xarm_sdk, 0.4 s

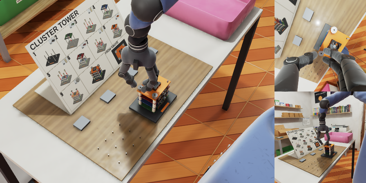R 561 10 145, -2 -1 -100, -72 -69 2, 16, tips 0 -20 176, 15 18 178, -15 18 178. Camera -79 463 1088, 51 -35 -78, -57 -82 0
arm.set_servo_cartesian([561.0, 10.3, 145.3, 178.6, 0.3, -46.3])
arm.set_gripper_position(88)
arm.move_thumb(0.0, -20.0, 176.3)
arm.move_index(15.2, 18.2, 178.3)
arm.move_middle(-15.2, 18.1, 177.8)

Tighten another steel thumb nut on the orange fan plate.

arm.set_servo_cartesian([558.4, 11.2, 145.8, 178.4, 0.1, 0.1])
arm.set_gripper_position(87)
arm.move_thumb(0.0, -20.0, 176.4)
arm.move_index(15.2, 18.1, 178.4)
arm.move_middle(-15.2, 18.7, 177.8)
